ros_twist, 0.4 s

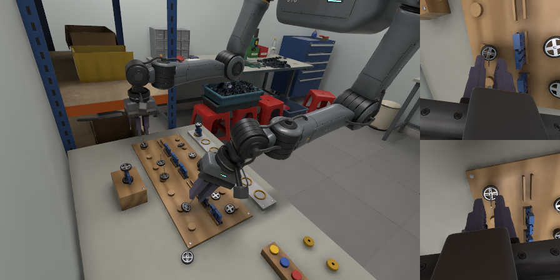R 515 -239 70, 0 -1 -100, -100 0 0, 16. L 482 106 60, 40 -27 -87, -81 34 -48, 16. Base. Camera 702 441 481, -49 -69 -53, -84 53 9

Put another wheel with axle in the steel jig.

right_twist: {linear: {x: -0.001, y: 0.000, z: -0.036}, angular: {x: 0.01, y: 0.00, z: 0.00}}
right_gripper: {position: 0.016}
left_twist: {linear: {x: 0.014, y: -0.009, z: -0.028}, angular: {x: -0.01, y: -0.01, z: 0.00}}
left_gripper: {position: 0.016}
cmd_vel: {linear: {x: 0.000, y: 0.000}, angular: {z: 0.000}}
